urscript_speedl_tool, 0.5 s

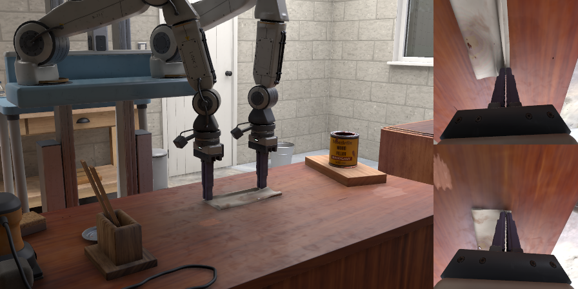R -25 386 1123, 0 100 0, -52 0 86, 2. L 125 386 1213, 0 100 0, -52 0 86, 2. Camera 403, 0 22 98, 100 0 0

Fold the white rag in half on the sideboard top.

speedl(in_tool([0.000, 0.000, 0.000, 0.00, 0.00, 0.00]), a=5) # right
rq_move(238) # right
speedl(in_tool([0.000, 0.000, 0.000, 0.00, 0.00, 0.00]), a=5) # left
rq_move(237) # left
